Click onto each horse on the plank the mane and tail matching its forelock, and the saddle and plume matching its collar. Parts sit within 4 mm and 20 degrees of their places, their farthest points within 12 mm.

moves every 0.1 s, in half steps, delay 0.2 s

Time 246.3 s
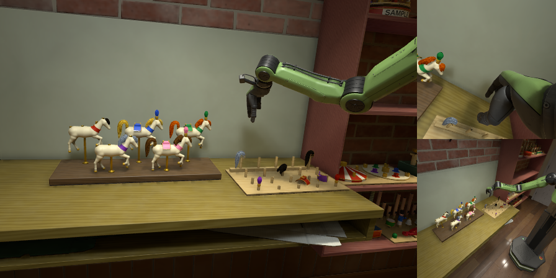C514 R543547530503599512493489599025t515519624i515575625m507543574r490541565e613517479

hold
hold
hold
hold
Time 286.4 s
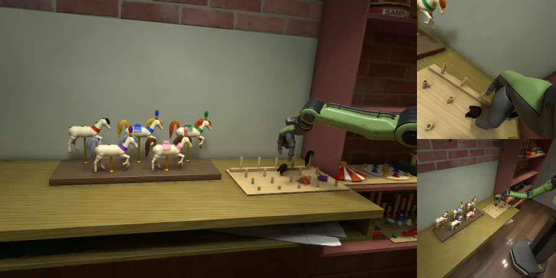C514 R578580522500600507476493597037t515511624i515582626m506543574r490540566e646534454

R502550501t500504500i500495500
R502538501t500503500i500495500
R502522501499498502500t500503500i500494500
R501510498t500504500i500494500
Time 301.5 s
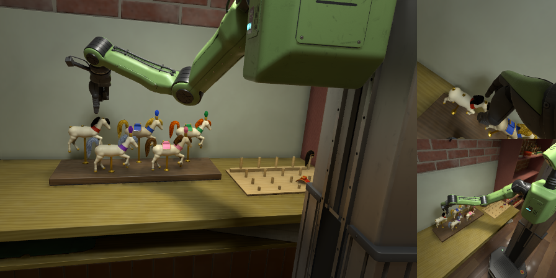C514 R407544503494600508474491596025t515520624i515575625m506544574r490540566e486518471

R529502431498496513500
R518502451497496508500
R508502474497498506500
hold
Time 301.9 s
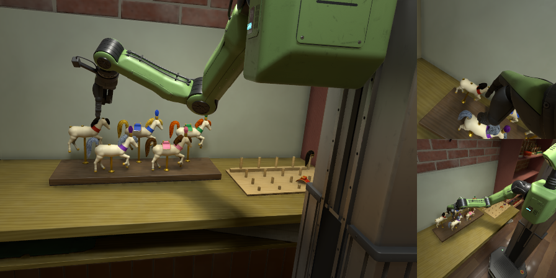C514 R413544489485599508472488595025t515520624i515574625m506544574r490540566e497525471

hold
hold
hold
B496500499
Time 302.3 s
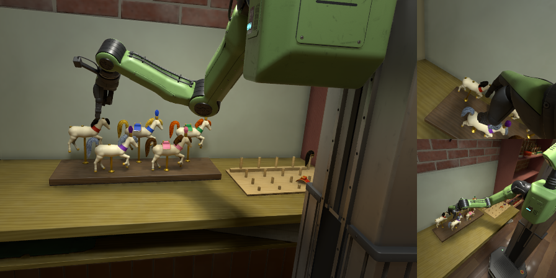C514 R414544486483598506472489595025t515520624i515574625m506544574r490540566e498526471

B490500496
B482500492
R506496500500500500500 B474500488
B466501485
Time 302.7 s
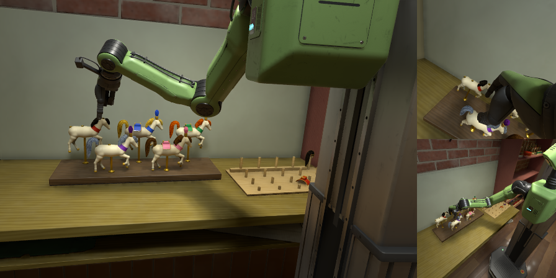C514 R415545486483598506472489595025t515520624i515574625m506544574r490540566e500526471

B459501483
B453501481
B448501480
B443501477
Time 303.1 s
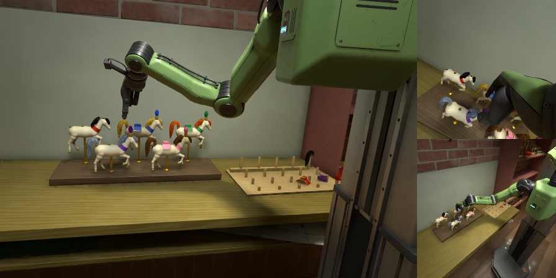C514 R436544493483598507476489596025t515520624i515574625m506544574r490540566e517526474

R503500500 B438501476
B433502474
B430502472
B428502472
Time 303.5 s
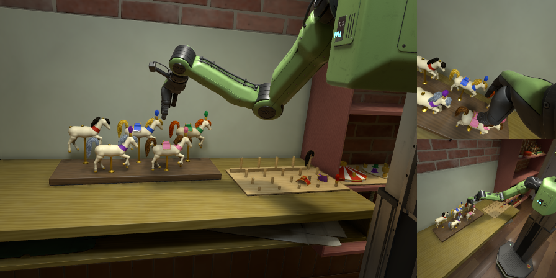C514 R464544500484598508482489598025t515520624i515574625m506544574r490540566e547526477

B426502473
B425502472
B426502472
B427502471
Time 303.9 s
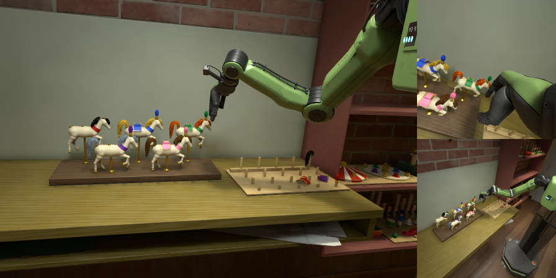C514 R510544509485598510491489599025t515520624i515574625m506544574r490540566e585526478

B428502472
B430502473
B433502475
B437502476
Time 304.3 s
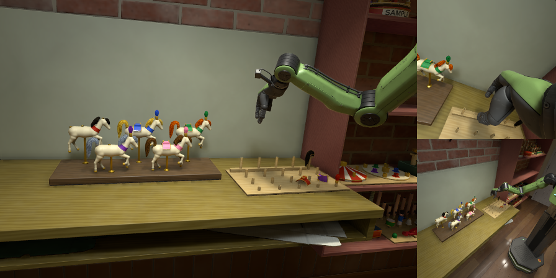C514 R552544513485598511499489599025t515520624i515574625m506544574r490540566e624526475

B443501479
B448501481
B454501482
R496500500 B460501484
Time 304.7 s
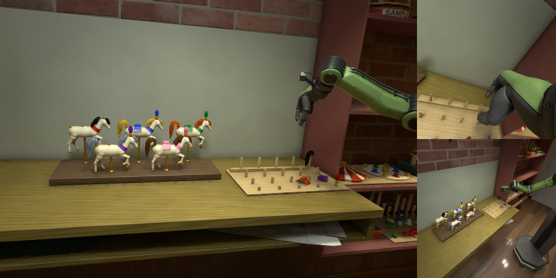C514 R587544513486598512506489599025t515520624i515574625m506544574r490540566e658526471

B467501488
B474501491
B482500494
B490500497
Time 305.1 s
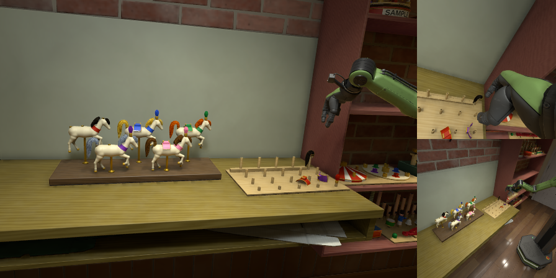C514 R609544512486598512511489599025t515520624i515574625m506544574r490540566e679526466

hold
hold
hold
hold
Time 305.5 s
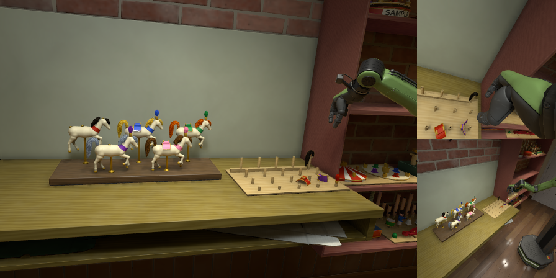C514 R614544512487598513511489599025t515520624i515574625m506544574r490540566e685526465

hold
hold
hold
hold
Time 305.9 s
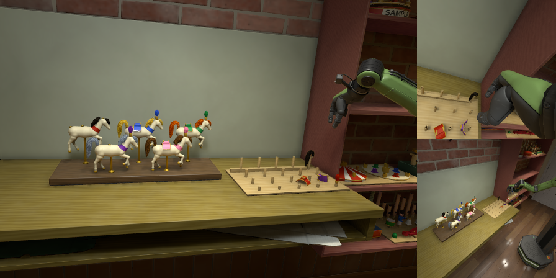C514 R614544512487598513511489599025t515520624i515574625m506544574r490540566e685526465

R499510513500496496500
R496520527499490488500
R494532546498486481500
R493540558497482479500
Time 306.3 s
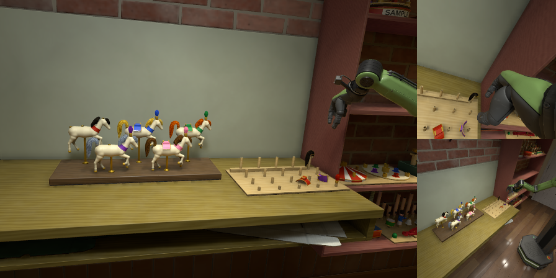C514 R614546514489599512509489599025t515520624i515574625m506544574r490540566e685526465

R491548567497478477500
R492550571497474477500
R493552572498474479500
R493552572499474482500
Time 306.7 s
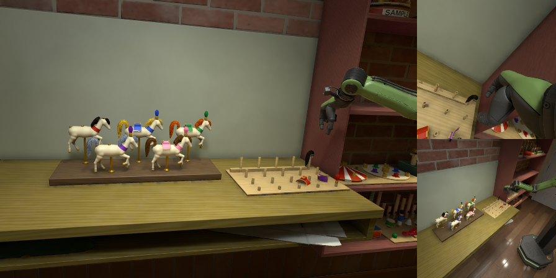C514 R613553524501600510496491599025t515520624i515574625m506544574r490540566e680524466

R495550568500474485500
R497544560502476490500
R498532543503482495500
R498518528503488497500
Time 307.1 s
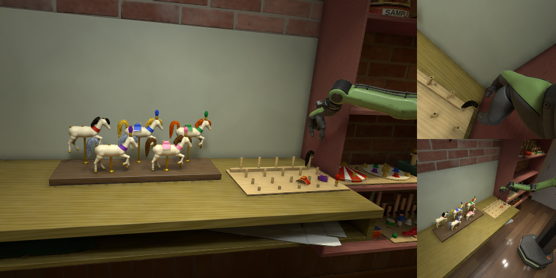C514 R612565541514598510474494596025t515520624i515574625m506544574r490540566e671521467

R500508513
R501504507502498501500
R501502503502498501500
hold
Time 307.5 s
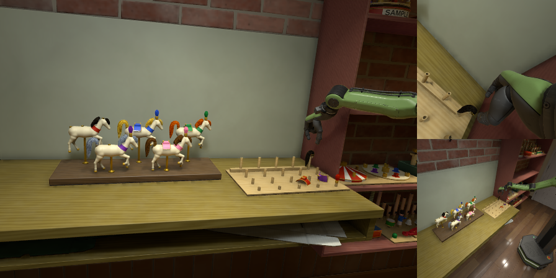C514 R611569546515598512467493594025t515520624i515574625m506544574r490540566e668518468

R500500500
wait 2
R500500500
R500504500t500504500i500497500
R500518500498498499500i500496500
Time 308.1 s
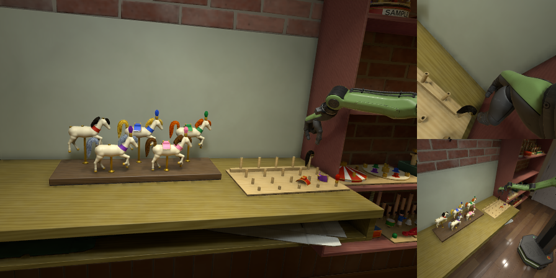C514 R611569546515598513466493594025t515520624i515574625m506544574r490540566e668518468

R502536501497496501500t500504500i500496500
R502548501t500504500i500496500
R502550501497496503500t500504500i500496500
R501538503t500504500i500496500
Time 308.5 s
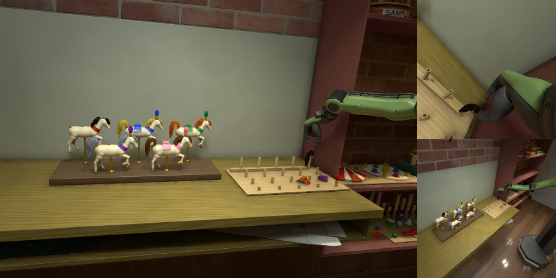C514 R611573547515598512465494594019t515523624i516571625m506544574r490540566e667518467

R499522502t500504500i500496500
R500510500t500504500i500496500
Rt500504500i500496500
Rt500504500i500496500
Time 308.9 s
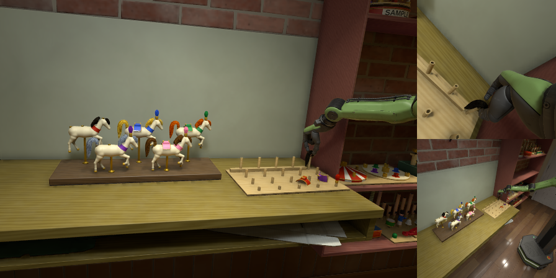C514 R612581547514598511464495593012t515528624i516566625m506544574r490540566e664517467

Rt500504500i500496500
Rt500504500i500495500
Rt499504500i500495500
Rt499504500i500495500
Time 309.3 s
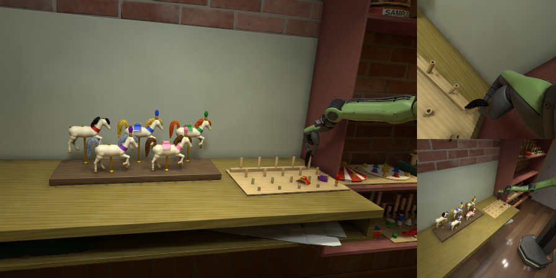C514 R612581547513598511464495593005t516533624i516561625m506544574r490540566e664518467

Rt500503499i500497499
Rt501507497i501493497m500500498r500500498
Rt502511496i502489496m500500497r500500497
hold
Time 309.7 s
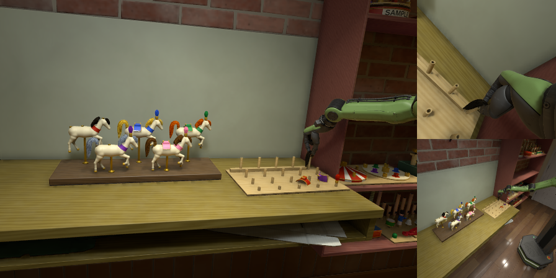C514 R612581547513598511464495593002t515534625i516559626m506544574r490540566e664518467

Rm500500497r500500497
Rt501511497m500500497r500500497
Rm500500497
R500494500m500500497r500501497
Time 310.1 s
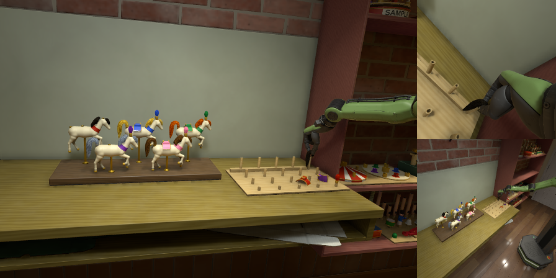C514 R612581547514598511464495593001t515535624i516558625m506544570r490540562e664518467

R500488500
R500480500503502499500t501510497m500500497r500501497
R501476498
R499462497502502496500m500500497r500501498
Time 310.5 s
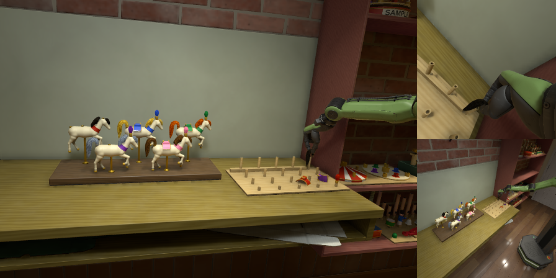C514 R612580547514598511464494593000t515536624i516558625m506544567r490541558e664518467

R498440499502504496500
R496420498500508496500
R496410494496512494500m500501499r500501499
R495404491492516494500
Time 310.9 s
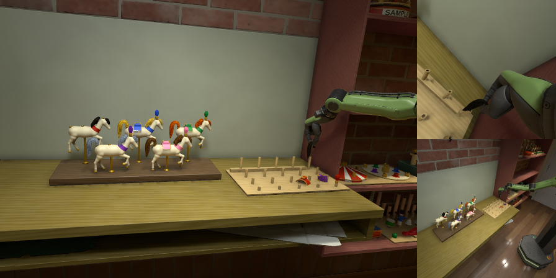C514 R612570547516598512466494594000t515536624i516558625m507544564r490542556e667518468

R495400491491516496500
R495400491492516498500
R497400492493516501500
R498400490492514503500
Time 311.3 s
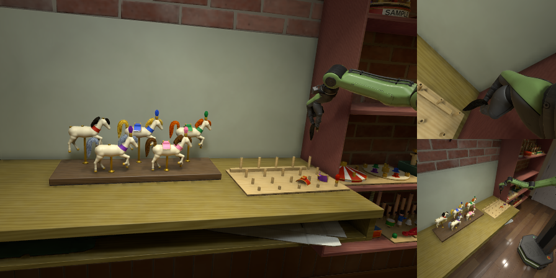C514 R611550545520598505476499597001t515536624i516558625m507545563r490543555e664512471

R498402490494512504500
R500418491496510505500
R501440494498508504500
R500464496498504504500
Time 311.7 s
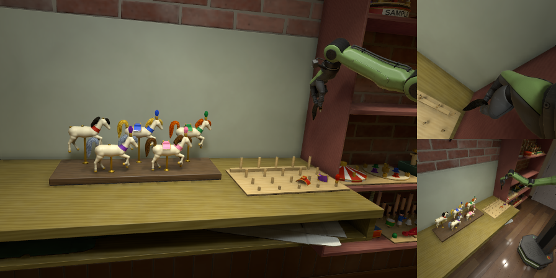C514 R610529543517598499486503599001t515536624i516558625m507545563r490543555e660505474

R499484497
hold
hold
hold
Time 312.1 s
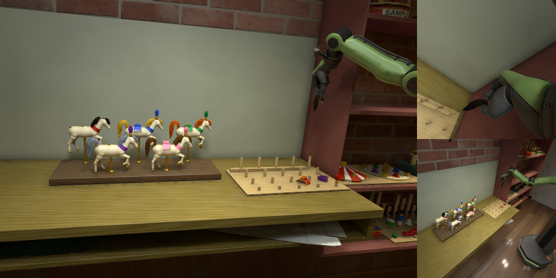C514 R610523542515599498488504599001t515536624i516558625m507545563r490543555e659501475

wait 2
Rt502510497
R501500498
hold
R501500498500500500500
R500500500
B501500501
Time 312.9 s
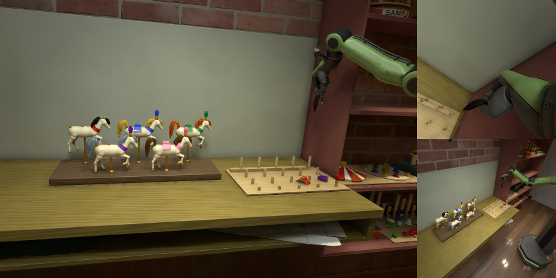C514 R610523542516599498488504599001t516536624i516558625m507545563r490543555e659501475

B506500503
B512500505
B519500508
B526500511
B533500515
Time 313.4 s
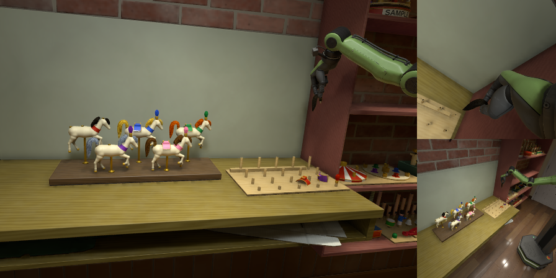C514 R607523542515599498488504599001t516536624i516558625m507545563r490543555e656501476

B538501517
B543501520
B549501520
B554501522
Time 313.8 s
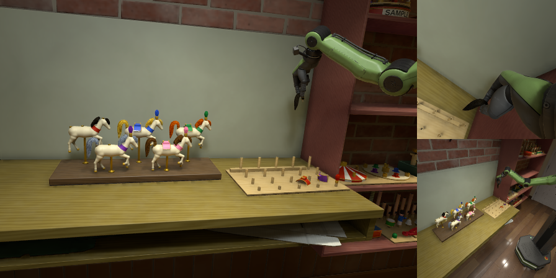C514 R587523543515599498484504599001t516536624i516558625m507545563r490543555e639501478

B559501525
B562502527
R497500498 B566502528
B569502529
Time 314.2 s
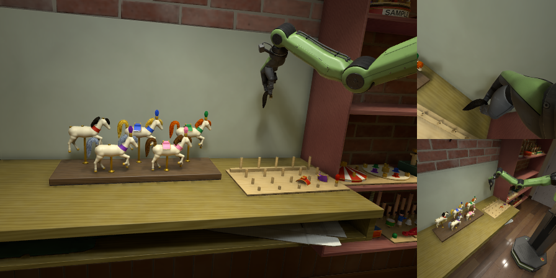C514 R554523542516599499477504597001t516536624i516558625m507545563r490543555e610501481

B572502529
B574502531
B575502532
B576502532
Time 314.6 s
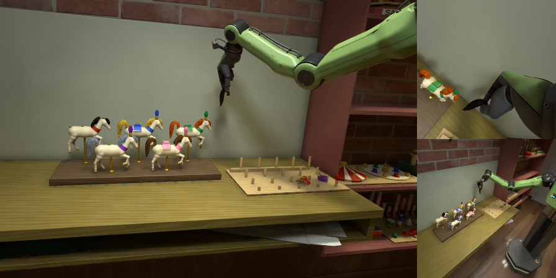C514 R512523537516599501469504595001t516536624i516558625m507545563r490543555e573501481

B576502532
B576502532
B575503532
B573502532
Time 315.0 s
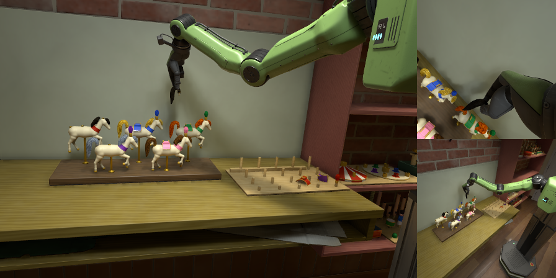C514 R471523529516599502461504592001t516536624i516558625m507545563r490543555e531501478

B570502529
B568502528
B565502528
B561502525
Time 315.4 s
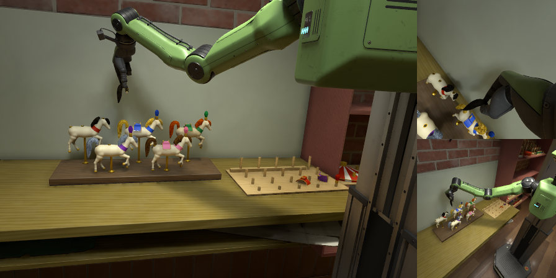C514 R421523515515599504452504588001t516536624i516558625m507545563r490543555e492501471

B556502523
B552501521
B547501518
R504498502 B541501517
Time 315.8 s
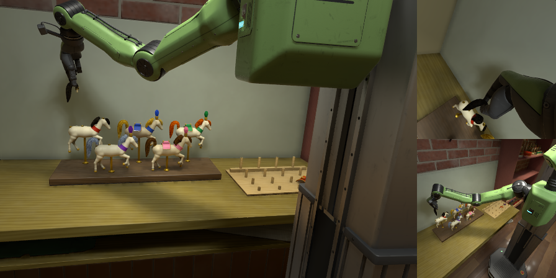C514 R384523500515599505445504583001t516536624i516558625m507545563r490543555e458501462

B535501516
B529501512
B523501508
B517501506
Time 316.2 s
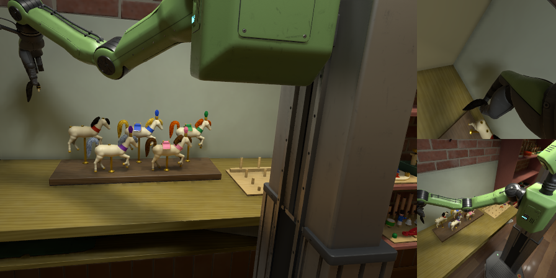C514 R360523489515599506441504580001t516536624i516558625m507545563r490543555e436501455

B510501503
hold
hold
hold
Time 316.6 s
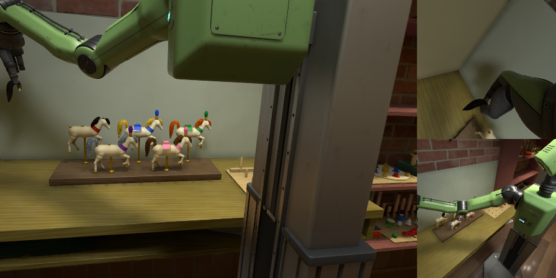C514 R351523484515599506439504579001t516536624i516558625m507545563r490543555e427501451

R502498499
hold
hold
hold
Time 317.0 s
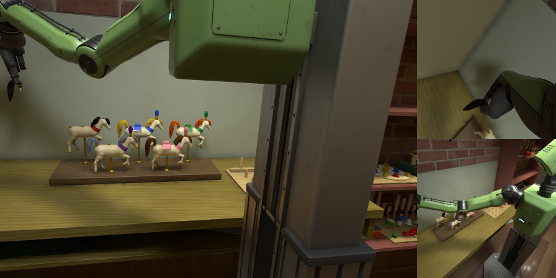C514 R351523484515599506439504579001t516536624i516558625m507545563r490543555e427501452

hold
R512508511502508499500 B500500500
R526518523502516499500
R542530539504524499500
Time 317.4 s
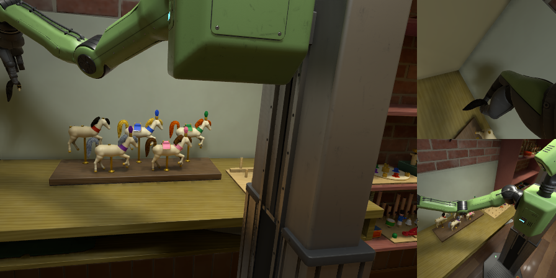C514 R351523484515599506439504579001t516536624i516558625m507545563r490543555e427501451

R554538550507530500500
R563544556509532499500
R566544557512532499500
R567546555514532500500
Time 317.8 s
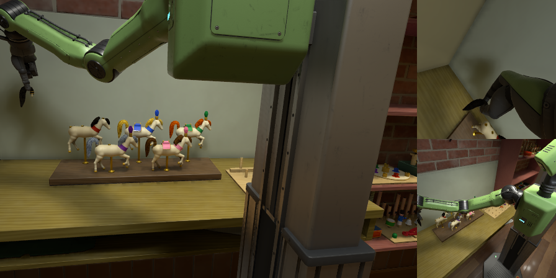C514 R359529491516598507453502588001t516536624i516558625m507545563r490543555e433504456

R566550554516530501500
R556554546513526501500
R544558535508518502500
R525554519506510501500
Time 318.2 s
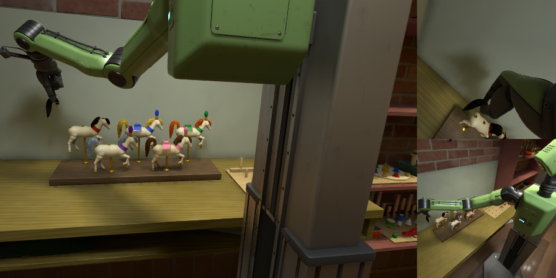C514 R372539503518598512474493596001t516536624i516558625m507545563r490543555e443508463

R512544506
R503530501500500500500
R500522500500498500500t502509497i501489496
R499516498
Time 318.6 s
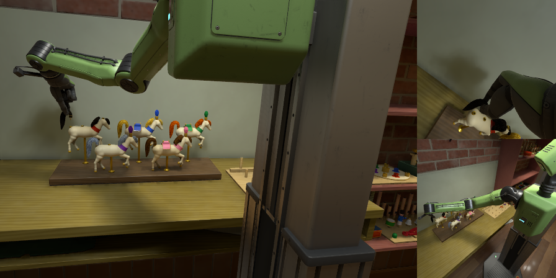C514 R379550508518597514483489598001t516536624i516558625m507545563r490543555e448512465

R499514498500498500500
R499514498
R501514497
R499512496500500500500
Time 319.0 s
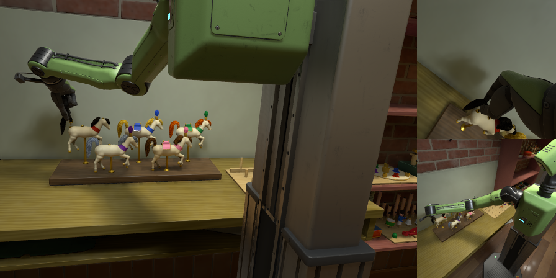C514 R379554508518597514482489598001t516535624i516558625m507545563r490543555e449513464

R501514494
R502514496500500500500
R503512498499500498500
hold
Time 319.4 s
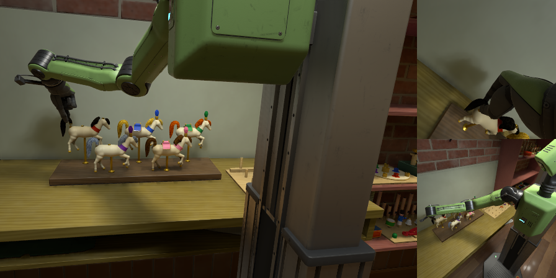C514 R378555508517598514481489598001t516536624i516559625m507545563r490543555e449513464

hold
R503506501500502500500
R504500502501504502500
R505492504501504502500
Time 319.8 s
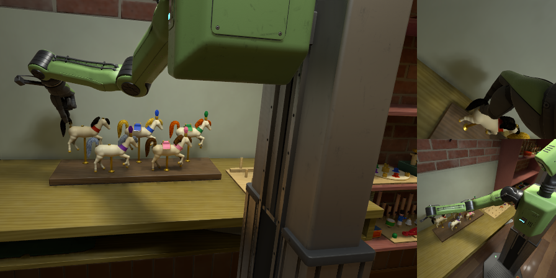C514 R378556508517598514481489598001t516536624i516559625m507545563r490543555e449514464

R504486502500504500500
R500486500
hold
hold
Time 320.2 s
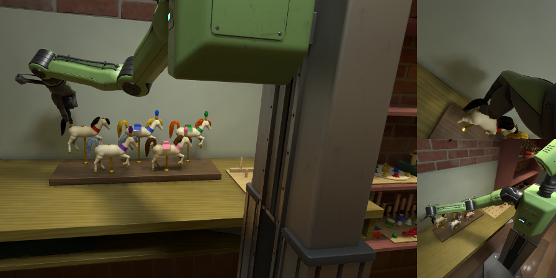C514 R379555508516598515483488598001t517536624i516559625m507545563r490543555e449513465

Rt500509498i502488496
hold
hold
hold
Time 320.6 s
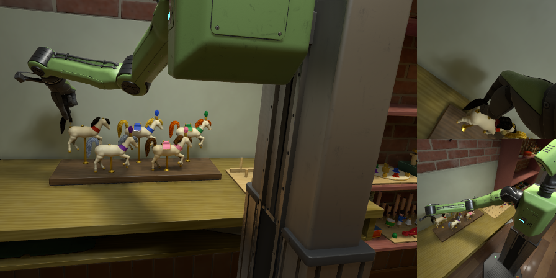C514 R379553508516598514484488598001t517535624i516558625m507545563r490543555e449513464

hold
R500498500
hold
Rt500511496
hold
